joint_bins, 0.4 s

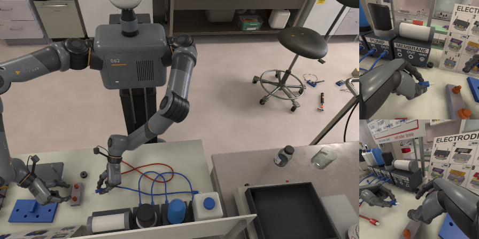R joints 83 75 -135 79 -147 -44 -74, 490 -324 953, -18 65 -74, 97 25 -1, 19, tips 26 20 124, 26 72 125, 6 40 65, -13 38 59. L joints 88 4 -129 91 17 -59 -161, 467 -189 904, 20 -63 -75, -90 -42 11, 0, tips 24 -36 123, 25 -62 126, 6 -40 65, -13 -38 59. Torso joints 795. Base. Camera 918 36 1937, -61 14 -78, 15 99 6

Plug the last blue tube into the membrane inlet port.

128 128 128 128 128 128 128 51 128 128 128 128 128 128 128 128 128 128 128 128 119 124 143 126 167 93 139 0 128 128 128 128 128 128 128 128 128 128 128 128 128 128 128 128
